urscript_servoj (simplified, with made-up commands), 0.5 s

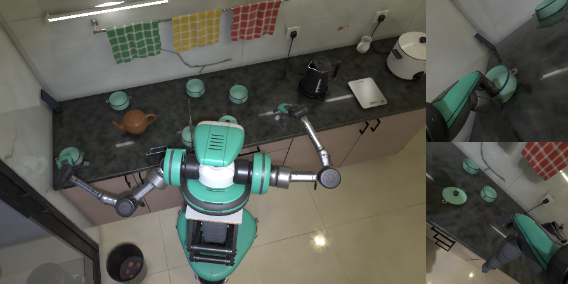R joints 67 98 -23 126 -73 75 -170, 419 -298 1045, 0 1 -100, 90 43 1, 96, tips 15 -12 123, 21 106 124, 4 106 125, -13 107 122, -28 104 102. L joints 136 143 -85 81 87 -66 -35, 113 794 879, 19 13 -97, -79 -56 -23, 0, tips 14 -38 124, 21 -50 125, 4 -51 125, -10 -40 64, -21 -39 58. Torso joints 162. Base. Camera -648 -70 2518, 52 6 -85, 11 -99 -1
right: servoj([1.1648, 1.7077, -0.3942, 2.2045, -1.2736, 1.3021, -2.9627])
right: rq_move(0)
right: set_thumb([0.015, -0.012, 0.123])
right: set_index([0.021, 0.106, 0.124])
right: set_middle([0.004, 0.106, 0.125])
right: set_ring([-0.013, 0.107, 0.122])
right: set_little([-0.028, 0.104, 0.102])
left: servoj([2.3712, 2.5018, -1.4909, 1.4147, 1.5156, -1.1507, -0.6044])
left: rq_move(255)
left: set_thumb([0.014, -0.038, 0.124])
left: set_index([0.021, -0.050, 0.125])
left: set_middle([0.004, -0.051, 0.125])
left: set_ring([-0.010, -0.040, 0.064])
left: set_little([-0.021, -0.039, 0.058])
set_torso([0.162])
set_base([0.000, 0.000, 0.0000])

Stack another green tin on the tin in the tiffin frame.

right: servoj([1.1653, 1.7100, -0.3959, 2.2044, -1.2720, 1.3001, -2.9643])
left: servoj([2.3433, 2.4945, -1.4538, 1.4362, 1.5215, -1.1747, -0.5722])
left: set_thumb([0.020, -0.069, 0.107])
left: set_index([0.019, -0.032, 0.117])
left: set_middle([0.004, -0.036, 0.116])
left: set_ring([-0.010, -0.040, 0.059])
left: set_little([-0.021, -0.039, 0.055])
